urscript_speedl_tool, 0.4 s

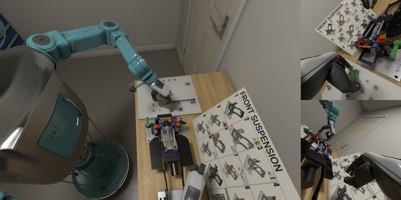R 127 587 79, 36 82 43, 32 -55 78, 12, tips 15 33 124, 21 60 125, 4 60 125. L 21 640 417, 0 100 1, -95 0 33, 29, tips 15 -16 124, 15 -77 125, 6 -45 63. Base. Camera 732, -5 83 55, 100 6 0

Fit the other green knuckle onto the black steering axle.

speedl(in_tool([0.000, 0.000, 0.000, 0.00, 0.00, 0.00]), a=5) # right
rq_move(223) # right
set_thumb([0.000, 0.000, 0.000]) # right
set_index([0.000, 0.000, 0.000]) # right
set_middle([0.000, 0.000, 0.000]) # right
speedl(in_tool([0.037, -0.079, -0.063, 0.02, 0.00, 0.67]), a=5) # left
rq_move(218) # left
set_thumb([0.000, 0.000, 0.000]) # left
set_index([0.000, 0.000, 0.000]) # left
set_middle([0.000, 0.000, 0.000]) # left
set_base([0.000, 0.000, 0.000])
